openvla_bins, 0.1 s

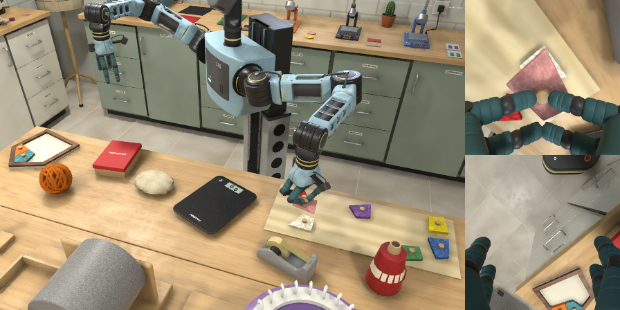R -472 -314 1527, 0 81 58, 45 52 -72, 112, tips 19 -66 131, 19 66 131, -19 66 131, -19 -66 131. L 194 128 1138, -1 79 61, -87 29 -40, 9, tips 19 12 108, 19 -13 109, -19 -7 108, -19 6 108. Base. Camera 851, 0 -81 -58

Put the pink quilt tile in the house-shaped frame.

128 128 128 128 128 128 255 128 128 128 128 128 128 128 128 128 128 128 128 106 123 136 128 129 129 0 128 128 128 128 128 128 128 128 128 128 128 128 128 128 128
